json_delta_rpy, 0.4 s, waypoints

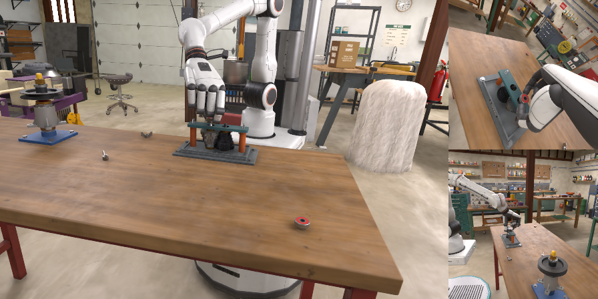R 516 10 96, 4 1 -100, 64 77 4, 16, tips 24 40 154, 24 92 156, 9 63 97, -14 59 85, -31 57 78. Base. Camera 1264 429 334, -84 -41 -35, -46 89 5

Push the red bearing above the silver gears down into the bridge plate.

{"arm": {"position": {"x": 1.5, "y": -2.7, "z": 19.5}, "rotation": {"roll": 0.0, "pitch": -0.5, "yaw": 0.0}, "thumb": {"thumb_x": 0.1, "thumb_y": 0.1, "thumb_z": 0.0}, "index": {"index_x": -0.6, "index_y": 0.5, "index_z": 0.0}, "middle": {"middle_x": 0.0, "middle_y": -1.0, "middle_z": 7.6}, "ring": {"ring_x": 0.0, "ring_y": -0.1, "ring_z": 6.3}, "little": {"little_x": 1.3, "little_y": -2.5, "little_z": 5.2}}, "base": {"forward": 0.0, "left": -0.2, "turn_left": 0.0}}
